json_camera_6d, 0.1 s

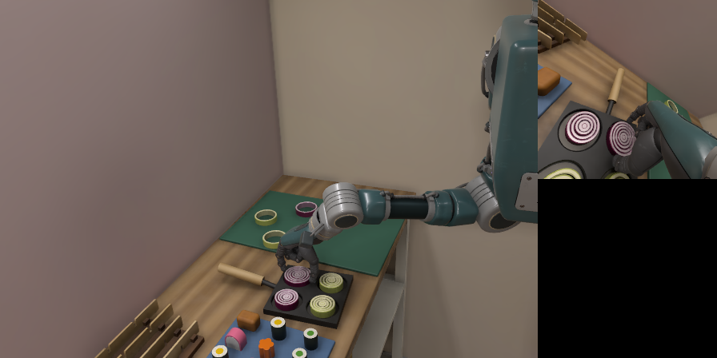R 66 209 1007, 8 89 45, -79 -22 57, 40, tips 15 10 124, 15 87 126, 7 43 73, -9 41 65, -21 39 59. Base. Camera 660, -9 -90 -43
{"arm": {"position": [0.066, 0.209, 1.007], "rotation": [-0.604, 0.401, -0.689, -0.793, -0.219, 0.568], "gripper": 0.040, "thumb": [0.015, 0.010, 0.124], "index": [0.015, 0.087, 0.126], "middle": [0.007, 0.043, 0.073], "ring": [-0.009, 0.041, 0.065], "little": [-0.021, 0.039, 0.059]}, "base": [0.000, 0.000, 0.000]}

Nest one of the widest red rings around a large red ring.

{"arm": {"position": [0.066, 0.210, 1.008], "rotation": [-0.604, 0.402, -0.688, -0.793, -0.219, 0.569], "gripper": 0.043, "thumb": [0.015, 0.007, 0.124], "index": [0.015, 0.087, 0.126], "middle": [0.007, 0.043, 0.072], "ring": [-0.010, 0.040, 0.065], "little": [-0.021, 0.039, 0.058]}, "base": [0.000, 0.000, 0.000]}
